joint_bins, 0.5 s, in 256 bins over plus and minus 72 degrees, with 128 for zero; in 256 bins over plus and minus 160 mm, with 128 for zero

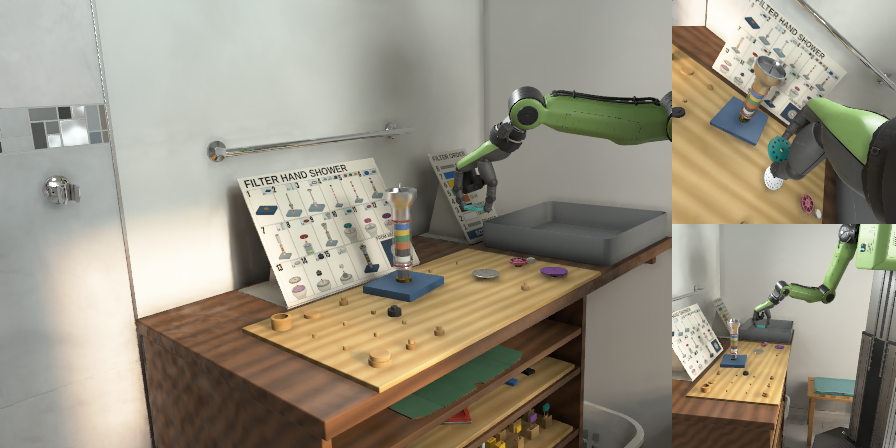R joints 1 21 102 -71 36, 485 -318 190, 1 0 -100, 86 -50 0, 25, tips 15 18 124, 15 73 125, 7 45 63, -10 42 57. Torso joints 929. Base. Camera 471 937 427, 24 -95 -21, -97 -23 -6

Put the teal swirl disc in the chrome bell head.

164 124 103 118 116 27 128 128 128 128 128 128 128 128 127 128 129 127 128 128 128 128
